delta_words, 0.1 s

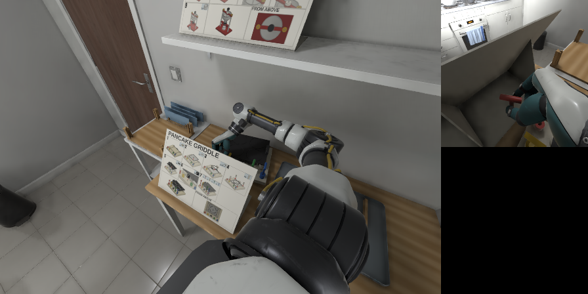R -6 552 452, -6 80 -60, -100 0 9, 0, tips 15 35 124, 16 54 126, 7 45 63, -10 43 56, -22 42 51. Base. Head -49 46. Camera 1556, 0 72 69, 100 0 0

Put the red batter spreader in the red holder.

R left 1 up 5 away 24 cw 7t502513496i502487495m500500500r500500500l501500500 B500500500
